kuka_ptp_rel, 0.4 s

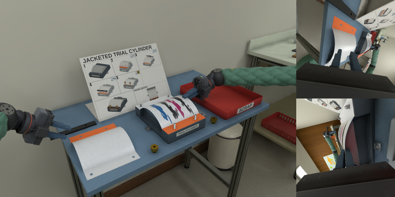R joints 96 69 -105 99 -9 54 -2, 771 -318 93, 8 97 -23, -3 -23 -97, 4. L joints 94 54 -93 92 -44 61 26, 844 213 107, 0 -78 -63, -1 -63 78, 26. Torso joints 530. Base. Camera 150 355 597, 70 -52 -49, -60 -80 -2

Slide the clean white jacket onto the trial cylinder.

R: PTP_REL {A1 1.25, A2 -0.07, A3 -1.23, A4 0.05, A5 0.55, A6 -0.03, A7 -0.18}
R: GRIP(0.0)
L: PTP_REL {A1 -4.93, A2 1.80, A3 3.37, A4 -0.71, A5 11.95, A6 2.49, A7 -11.11}
SET_torso({t1 -3.4})
